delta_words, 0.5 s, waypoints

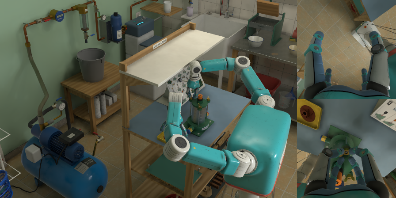R 287 1262 1970, -3 100 2, 84 2 54, 20, tips 0 -16 123, 16 0 123, 0 17 124, -17 0 123. L 134 1173 1462, 0 100 0, 47 0 88, 126, tips 0 73 123, 73 0 123, 0 -73 123, -73 0 123. Base. Camera 1486, 0 55 84, 100 0 0

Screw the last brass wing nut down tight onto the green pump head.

R down 14 near 1 cw 2 close 2t500502500i500500500m500497500r503500500 B500500500
